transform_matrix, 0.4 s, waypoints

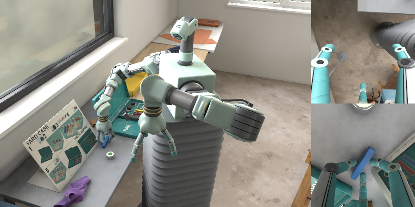R 388 -248 24, 0 0 -100, 92 -38 0, 37, tips 0 -26 147, 23 13 147, -23 13 146. L 269 364 447, 0 0 -100, 0 -100 0, 142, tips 0 82 147, 71 -41 147, -71 -41 147. Base. Camera 470 1083 1079, -24 -82 -52, -97 26 4
right matrix: 0.384 0.924 -0.001 0.388 0.924 -0.384 0.002 -0.248 0.002 -0.002 -1.000 0.024; gripper: 0.037; thumb: 0.000 -0.026 0.147; index: 0.023 0.013 0.147; middle: -0.023 0.013 0.146
left matrix: 1.000 0.001 -0.002 0.269 0.001 -1.000 -0.002 0.364 -0.002 0.002 -1.000 0.447; gripper: 0.142; thumb: 0.000 0.082 0.147; index: 0.071 -0.041 0.147; middle: -0.071 -0.041 0.147
base: 0.000 0.000 0.000

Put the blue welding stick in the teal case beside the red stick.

right matrix: 0.388 0.922 0.003 0.388 0.922 -0.388 0.010 -0.248 0.010 -0.001 -1.000 0.024; gripper: 0.021; thumb: 0.000 -0.017 0.146; index: 0.015 0.009 0.147; middle: -0.017 0.010 0.147
left matrix: 1.000 0.001 -0.001 0.269 0.001 -1.000 -0.001 0.363 -0.001 0.001 -1.000 0.447
